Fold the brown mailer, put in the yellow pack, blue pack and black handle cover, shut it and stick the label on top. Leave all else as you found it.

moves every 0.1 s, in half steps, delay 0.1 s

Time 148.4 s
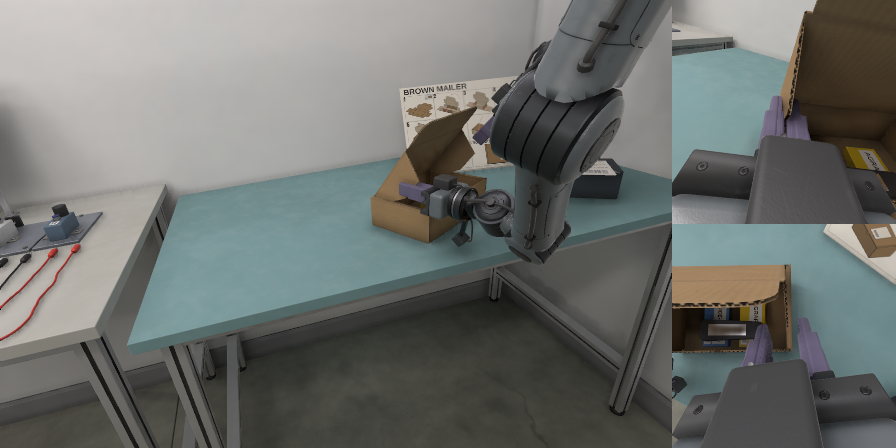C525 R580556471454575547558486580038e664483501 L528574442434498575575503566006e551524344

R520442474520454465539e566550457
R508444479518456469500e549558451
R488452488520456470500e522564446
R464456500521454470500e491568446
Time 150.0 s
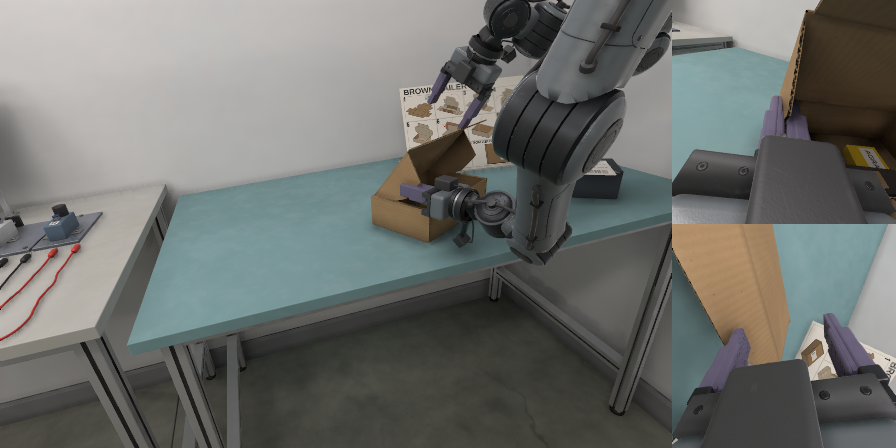C525 R557542463464585538441447561083e658517470 L528575442434498576575503566006e552525344

R501556498
R495556506 L497498501
R488550512
R483544516
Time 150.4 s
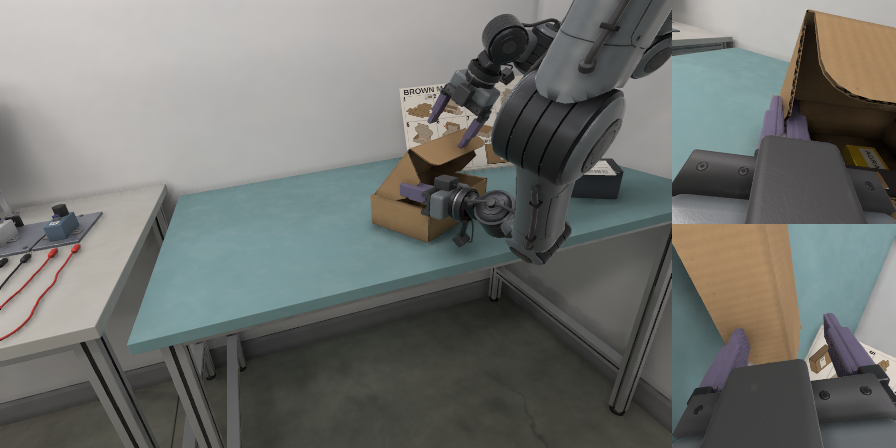C525 R556553463464585538442447562083e661518469 L528575442434498576575503566006e551525344

R480536522
R479526525
R488518516499500497486
R504510496493500492500
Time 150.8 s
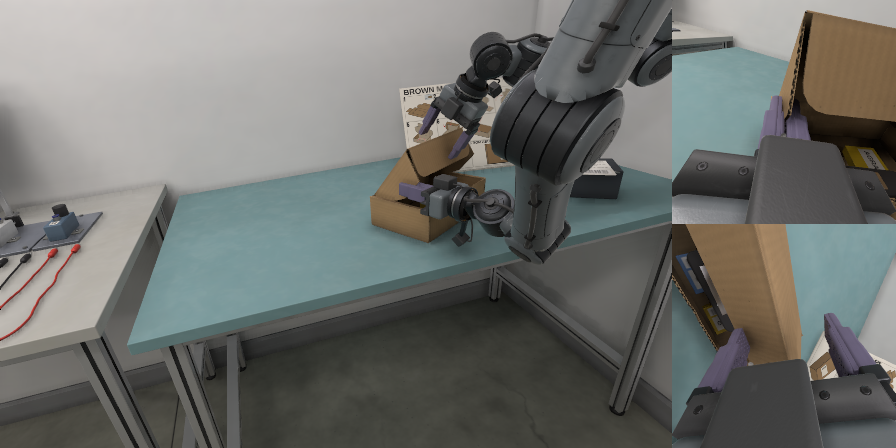C525 R552559467464586537441448562085e660521462 L527574442434499575575503566006e551524344

R518504482487502487474
R522502478485500486500
R515498483487500489500
R508500493
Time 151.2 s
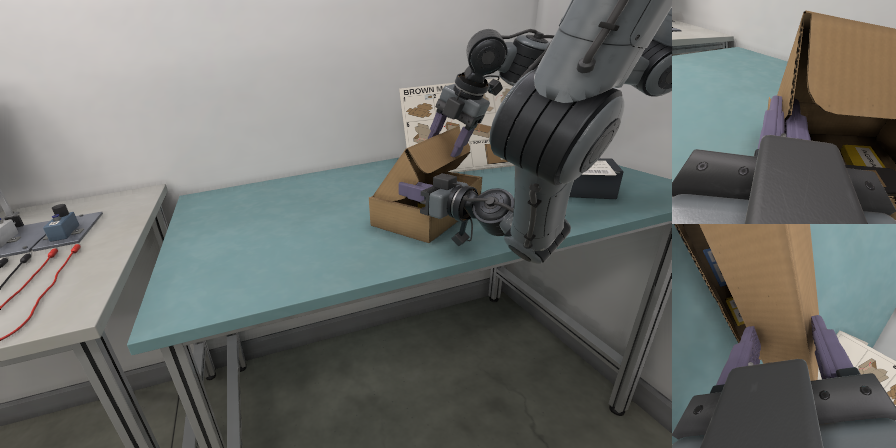C525 R555560464473592529436460566059e659525453 L527574442434499575575503566006e551524344

hold
hold
L502502501500500500512
hold
hold
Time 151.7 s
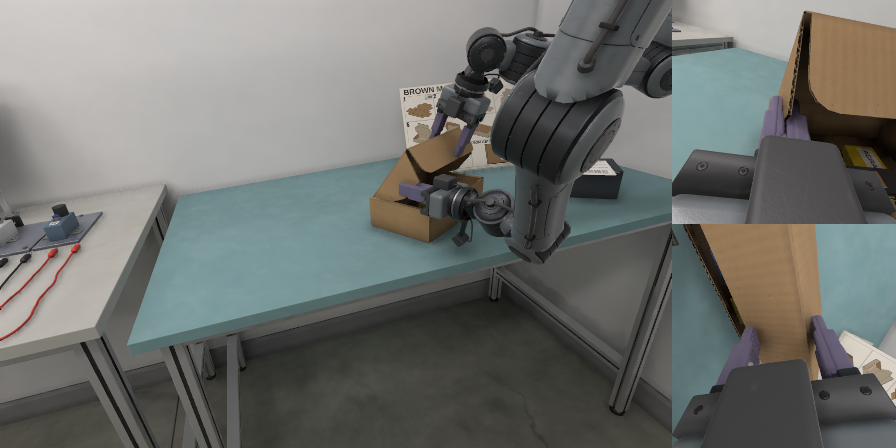C525 R556560463474593527436462567059e659526450 L527574442434498575575503566006e552524344

hold
L500500500
hold
L512500486
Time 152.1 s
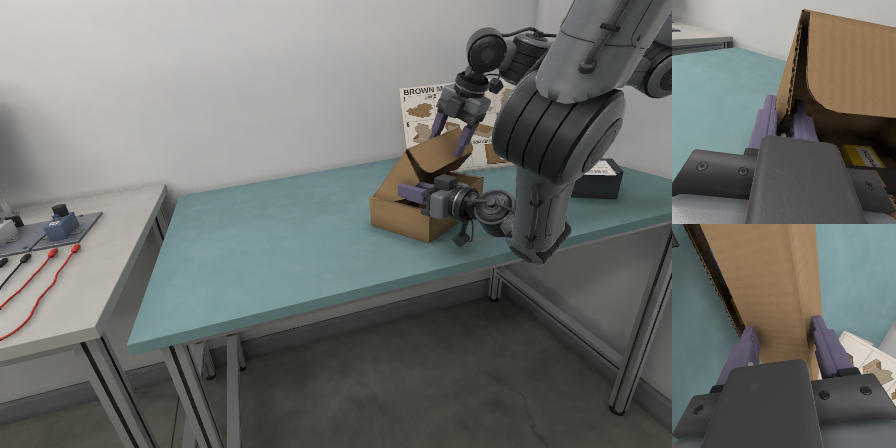C525 R556560463474593527436462567059e659526450 L528575442434498575575503566018e552525344

L537500456496502498500e512508448
L540500442487506496500e493502416
R501502498498500499500 L518498451471514490500
L494492468458520486500
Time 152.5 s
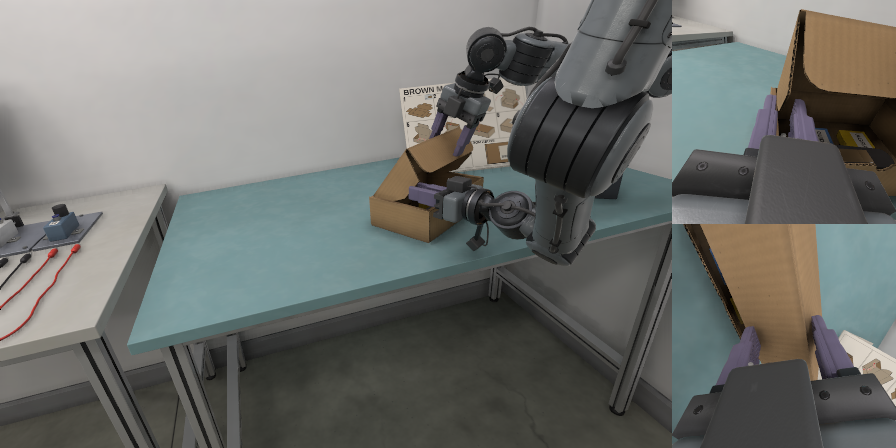C525 R556560463474593527436462567059e659526450 L534575434436503577577504564018e551525334

L484490470447524481500
L488492465440528477500
L490492466443530481500
L490492471451528482500
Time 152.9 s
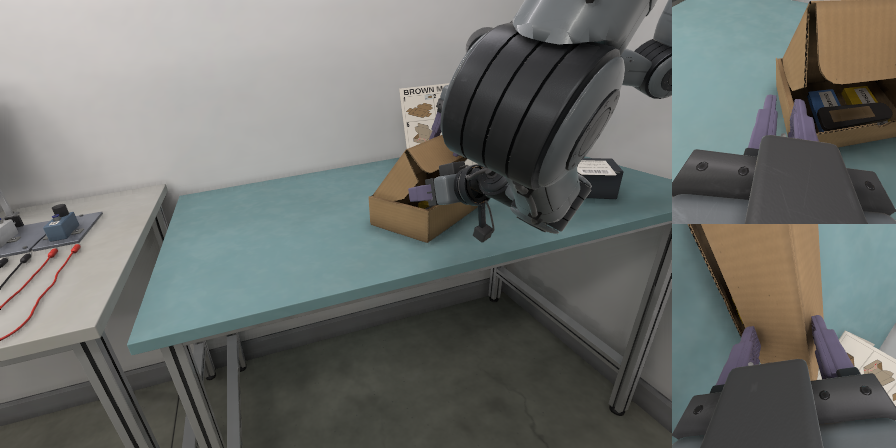C525 R556560463474593527436463567059e659526449 L532573427453541578588514546018e529512316

L494496477454528484500
L495500488461532489500e441432493
L495504497463538493500
L498512508465548494500
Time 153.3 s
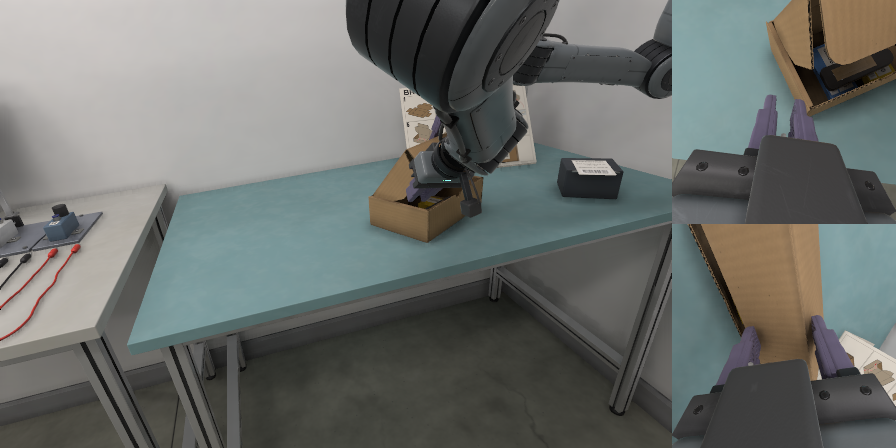C525 R556560463474593527436463567059e659526449 L531572422475570567597516520018e514495310

L502518519468560493500
L503520526470566494500
L504520529470568497500e474476598
L505520527470570497500e479476615
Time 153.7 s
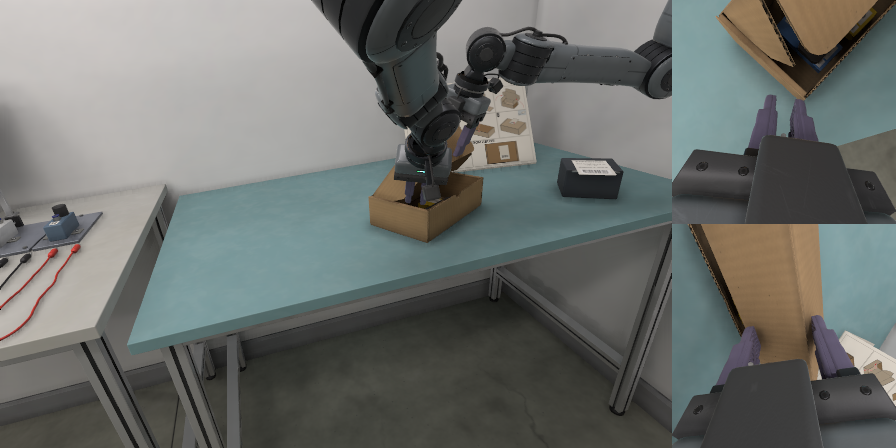C525 R556560463474593527436463567059e658526449 L532575426503585553596513474018e506489320

L502518528471570495500e491478627
L500522522478550496500
L497526514489522499500
L499526502
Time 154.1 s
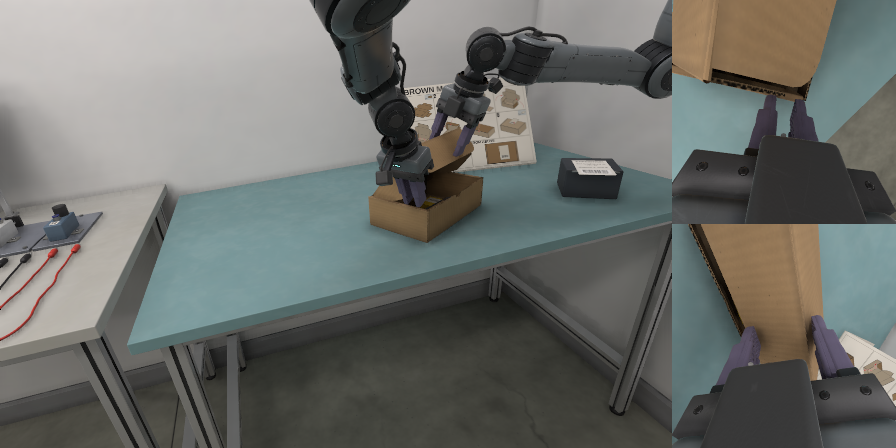C525 R556560463474593527436463567059e659526449 L532579431525592529573502432018e504485344

L502518496
L502512496
L501510498
L502510496
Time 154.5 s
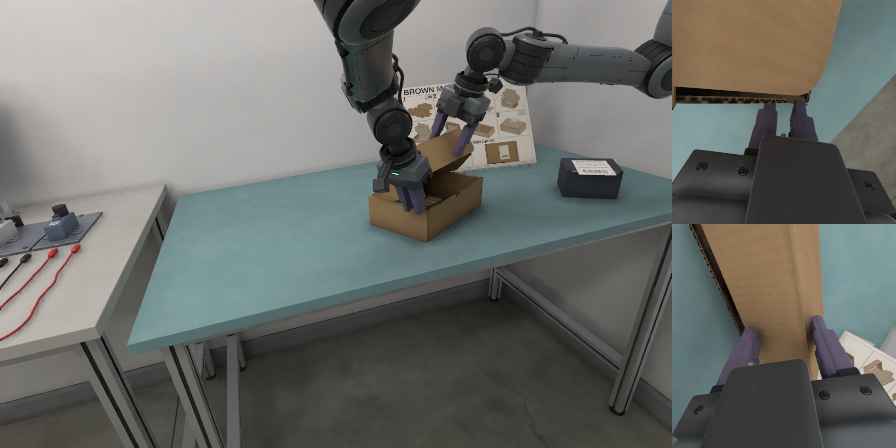C525 R556560463474593527436463567059e659526449 L533584431526593527572500430018e505486346

L502510496
L503510495
hold
hold
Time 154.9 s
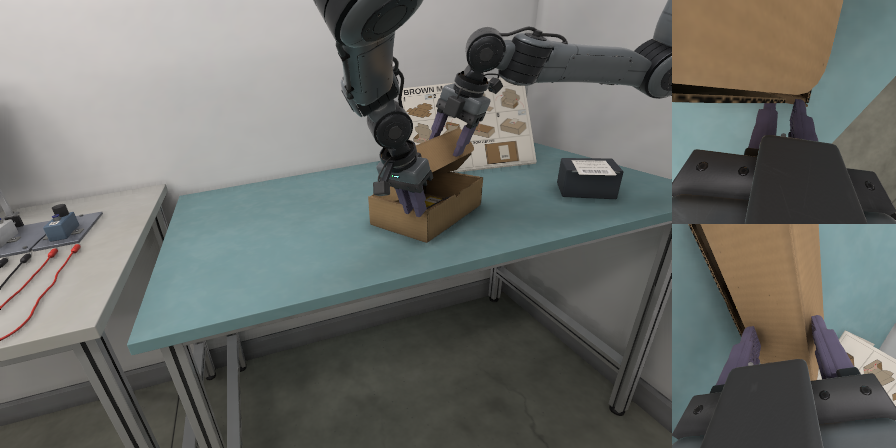C525 R556560463474593527436463567059e659526449 L533584431526592528572501430018e506487346

R496512504490498488509
R491526509479496479519
R493536505478498478500
R499542502480500481525
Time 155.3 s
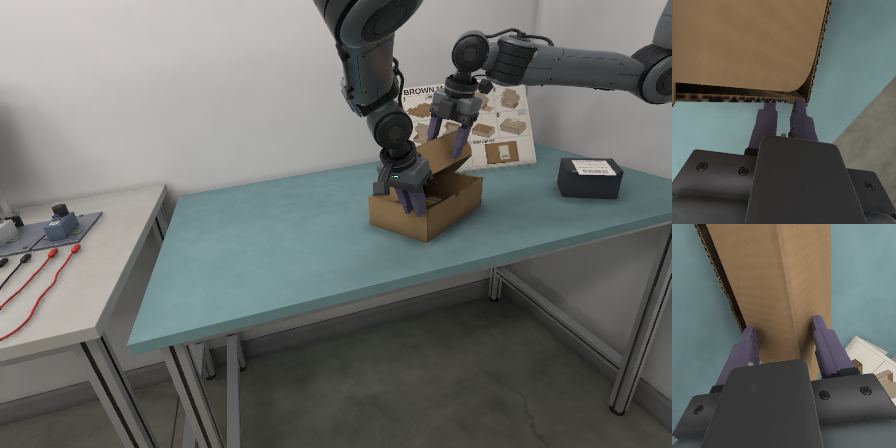C525 R555563464484597517432477569059e653527442 L533584431526592528572501430018e506487346

R500548500487500489500
R500548500496500496500 L503510495497500501500
R502544501502500501500
R502540501504500504500
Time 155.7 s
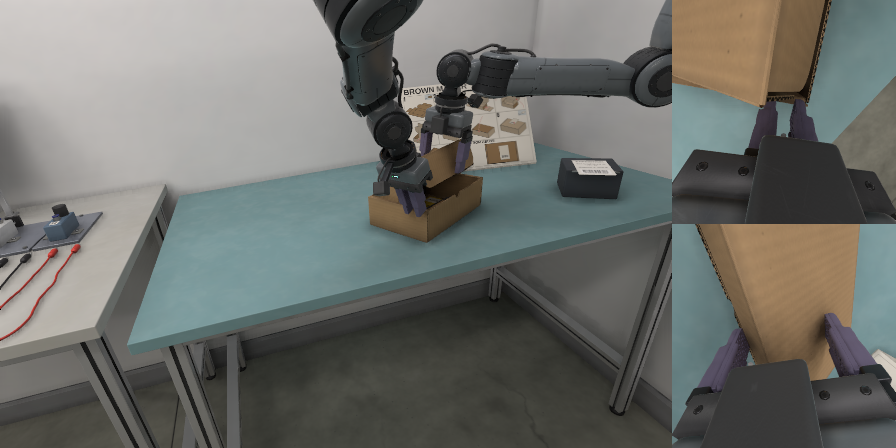C525 R554572465491599510430487570085e646528436 L533584431527592528572500430018e506487346

R505534498
R506526496502500501500
R507520495499500497500
R508518493494500495500
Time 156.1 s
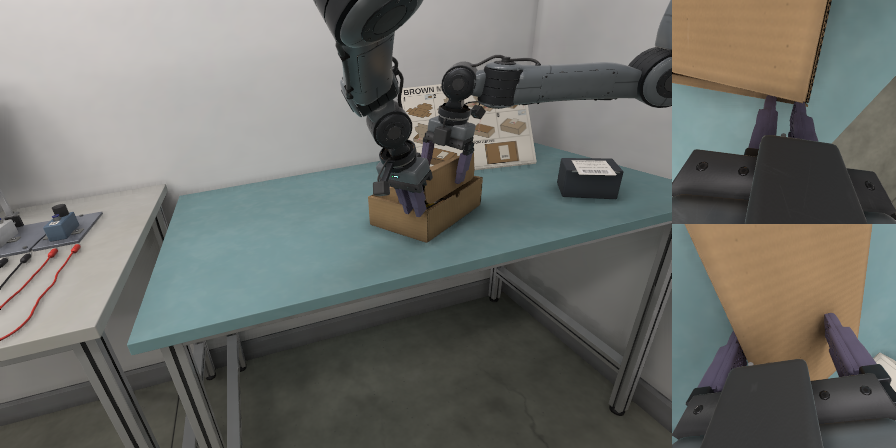C525 R555578464488598513430482569085e649528436 L533584431527592528572500430018e506487346

R511518492487502489500
R514518489486500484500
R513520491483500480500
R512524490479500479500 L503510495
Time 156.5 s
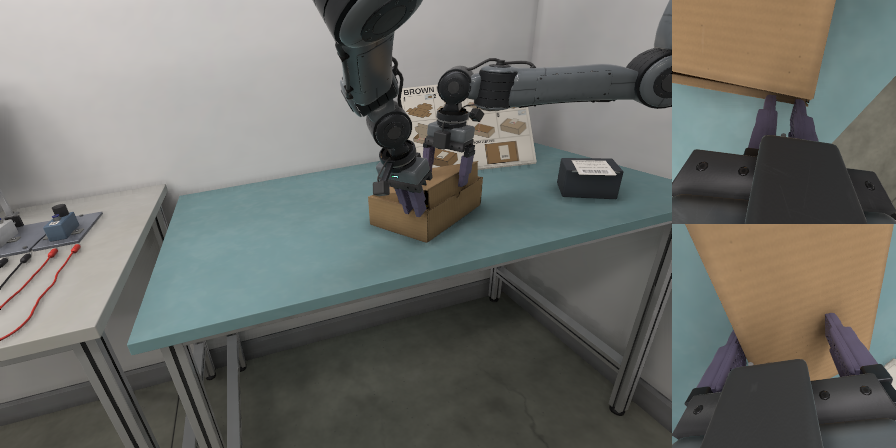C525 R556580463494600506429492570086e647528433 L532584431527592528572500430018e506487346

R511524492478500478500
R511522492481502479500
R508518493487500485500
R507502495494500495460 L503504495499500502482
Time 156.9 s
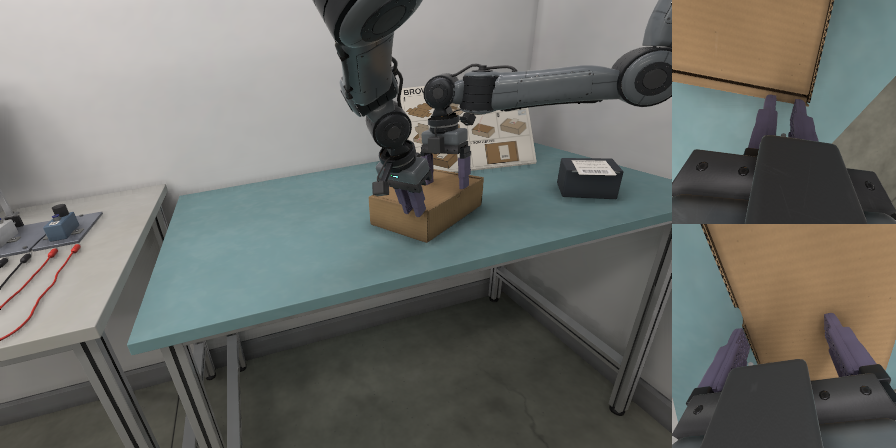C525 R557583462506600494430509571084e639527431 L532585431527592528572500430018e506487346

R514468498504500504460 L498476499498502504500
R524428505513500513460 L494442508496502507500
R543414521510500512500e560510514 L488420523497502514500
R560430532e553506511 L489426522497500521500
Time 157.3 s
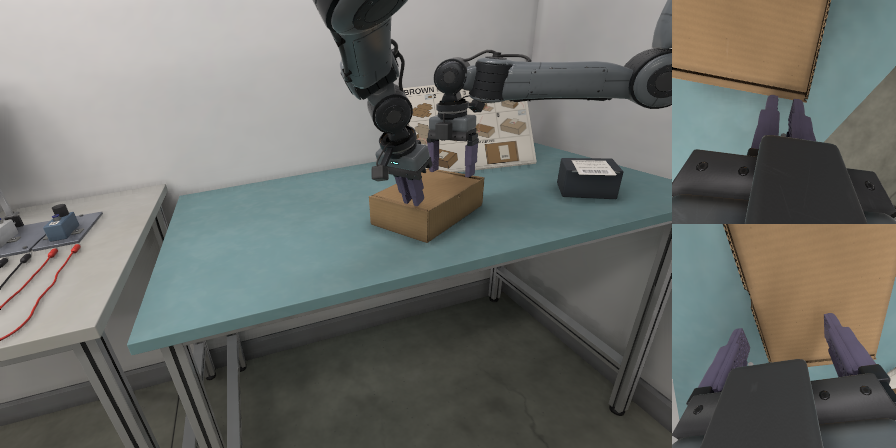C525 R561573463500600499429501571084e643528432 L531576432523594526571502429007e504484346

R545462522500500500460e530502503 L494458513497500514500
R517488506501500498461e511500501 L498488504
hold
hold
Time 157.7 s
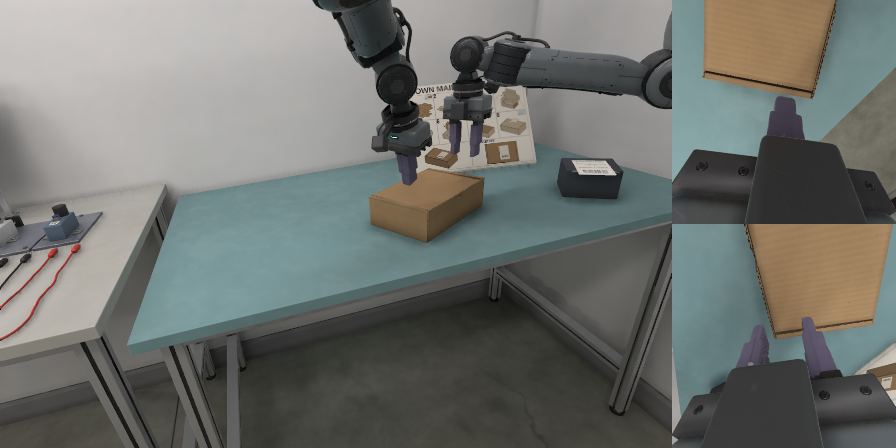C525 R569566466500600500429500571032e651529433 L530568434515596525570507429000e502479349

hold
hold
R500500500
hold
hold
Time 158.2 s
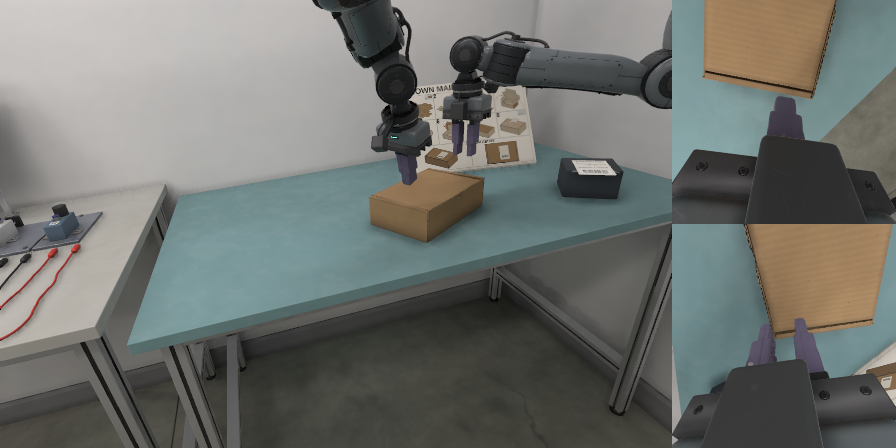C525 R569566466500600500429500571024e651529433 L530568434515596525570507429000e502479349

B497499495
B489497480
B478495463
B471493453
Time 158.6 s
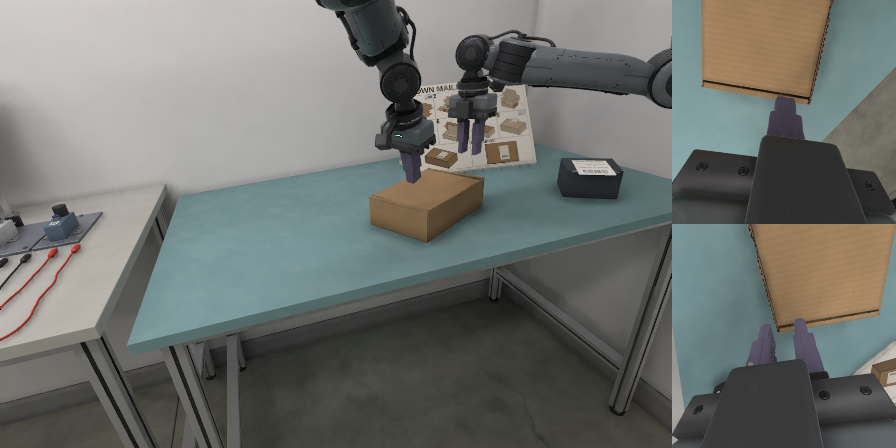C525 R574566467500600500432500574024e654529432 L535568437516596524567507426000e503479351

B472493455
B479495467
B491498485
hold
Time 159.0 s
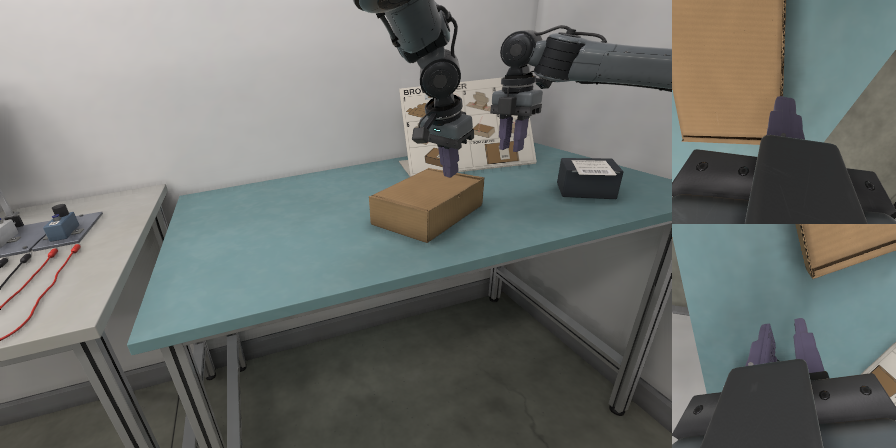C525 R597566467500600500442500581024e672529422 L555569441519596522558507419000e512479362

hold
hold
hold
hold
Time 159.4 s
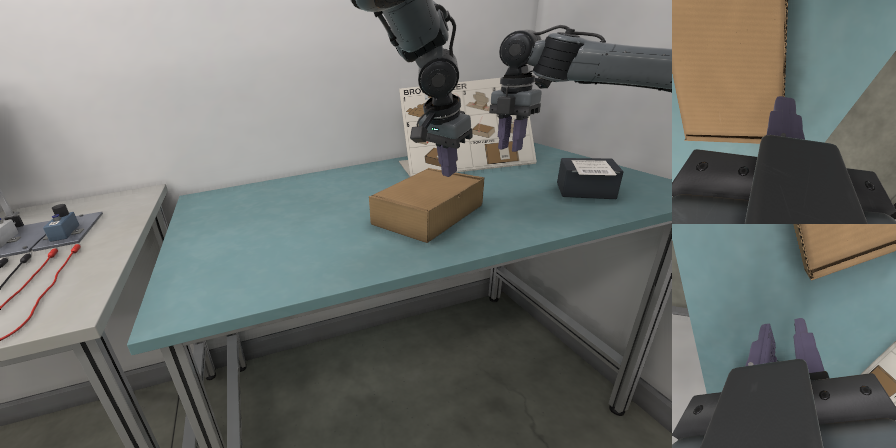C525 R596566467500600500441500581024e672529422 L553568442519596522558507419000e512479362

hold
B500501499
B500507490
B499518474
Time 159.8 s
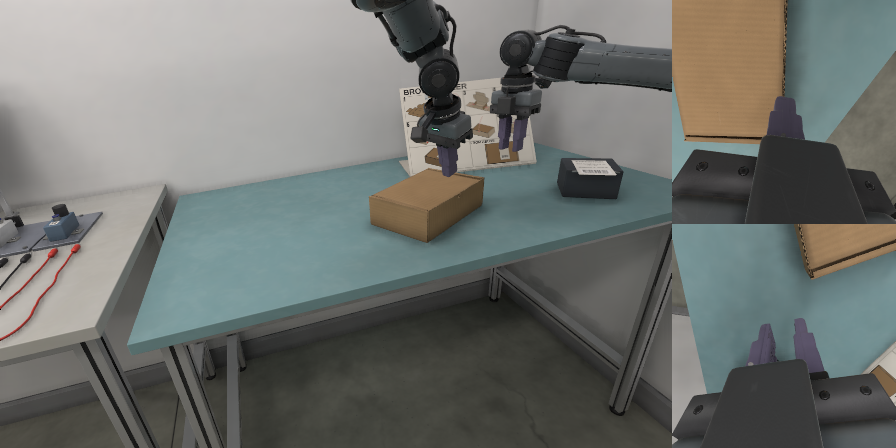C525 R596566467500600500442500581024e672529422 L553568442519596522558507419000e512479362

B499531458
B500540445
B501545438
B501545438
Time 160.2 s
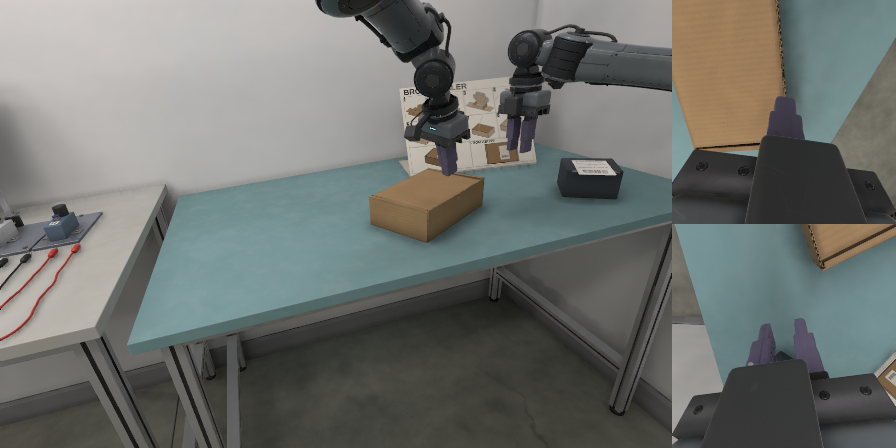C525 R600566463500600500454500589024e669529409 L554568443522596519546507412000e503479369

B500541444
B499532455
B500521470
B500508487
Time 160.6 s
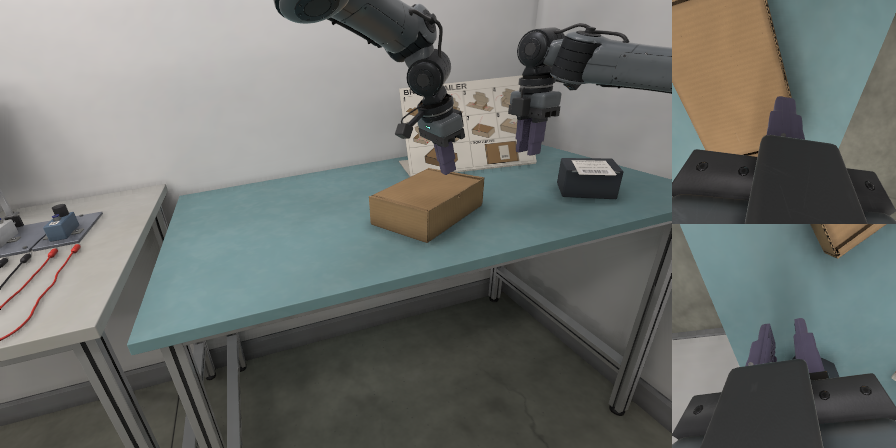C525 R602566457500600500468500595024e662529392 L554568445524596515532507405000e492479381

hold
hold
hold
hold
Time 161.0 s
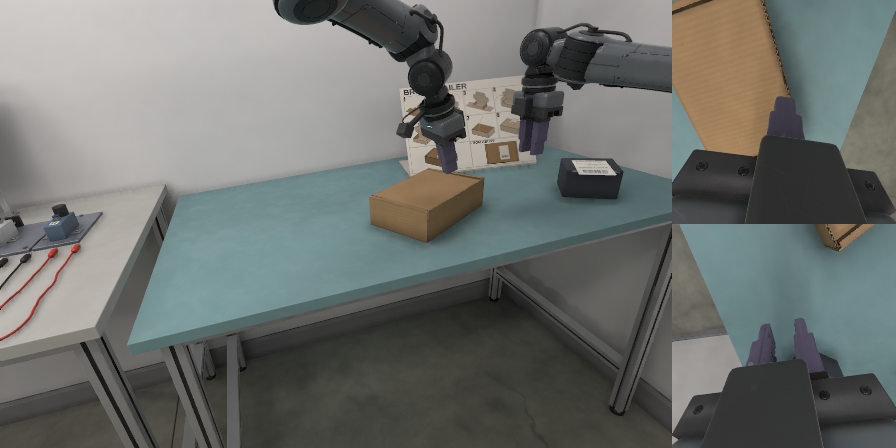C525 R603566457500600500469500595024e661529391 L555568446525596515531507405000e491479383

hold
hold
R534500526521488508500
R568498552541476516500
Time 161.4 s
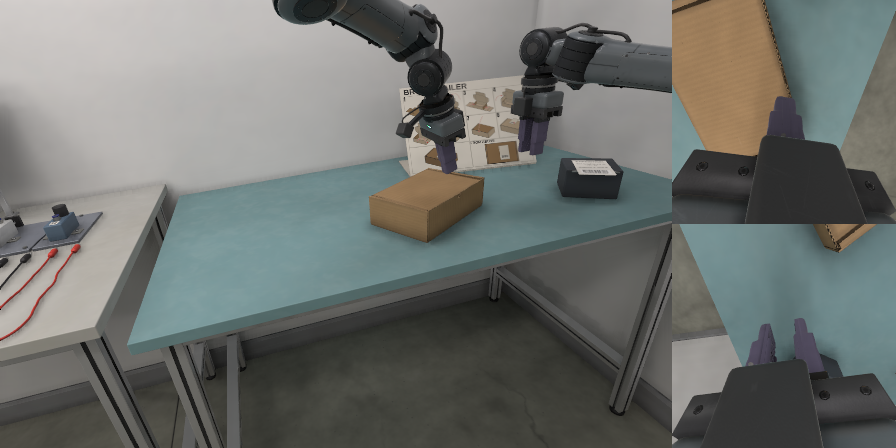C525 R603566458499600502468498595024e661529391 L554568446525596515531507405000e491479383

R582500545547478517500
R573502532553488515500
R562506510557500515500e626474426
R555508489559512516500e662454457
